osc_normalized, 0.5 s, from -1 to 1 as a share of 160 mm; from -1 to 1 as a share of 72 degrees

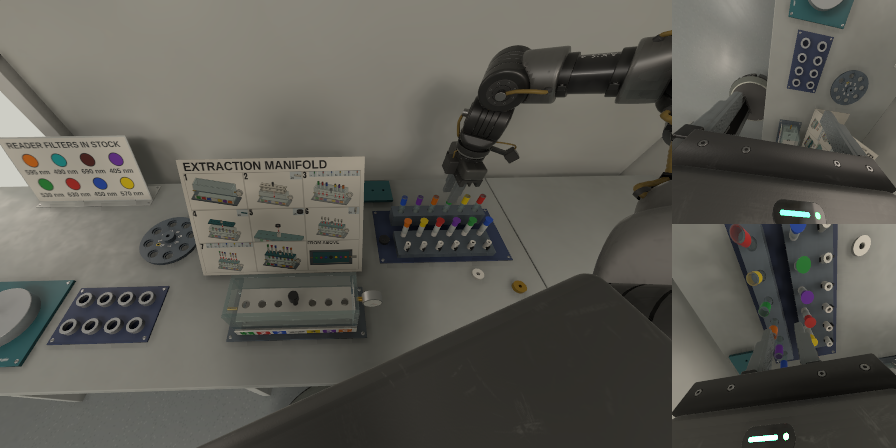R 459 -479 146, -1 1 -100, -94 34 1, 30. L 420 420 380, 0 0 -100, 92 -39 0, 110. Base. Head -21 52. Camera 120 -27 627, 57 -22 -79, -36 -93 0

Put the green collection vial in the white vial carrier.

[0.057, -0.137, -0.060, 0.000, 0.000, 0.000, 0.46, 0.000, 0.000, 0.000, 0.000, 0.000, 0.000, -1.00, 0.000, 0.000, 0.000, 0.000, 0.000]
